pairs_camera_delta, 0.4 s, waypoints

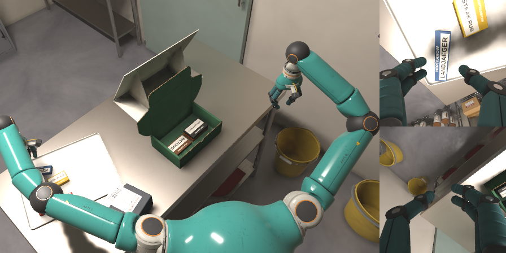R 343 -88 1208, 3 60 80, -99 14 -6, 28, tips 0 -23 146, 12 22 147, -12 22 147. L -609 139 1253, 0 61 80, 15 79 -60, 54, tips 0 36 145, 12 -35 146, -12 -35 146. Base. Camera 1158, 0 -61 -79

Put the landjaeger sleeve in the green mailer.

R: position x=+0 y=+0 z=+0 grip=+1 thumb thumb_x=+0 thumb_y=+0 thumb_z=+0 index index_x=+0 index_y=+0 index_z=+0 middle middle_x=+0 middle_y=+0 middle_z=+0 | L: position x=-2 y=+34 z=+47 rotation rx=+0.0 ry=-0.2 rz=+0.1 grip=+1 thumb thumb_x=+0 thumb_y=+0 thumb_z=+0 index index_x=+0 index_y=+0 index_z=+0 middle middle_x=+0 middle_y=+0 middle_z=+0 | base forward=+0 left=+0 turn_left=+0.0
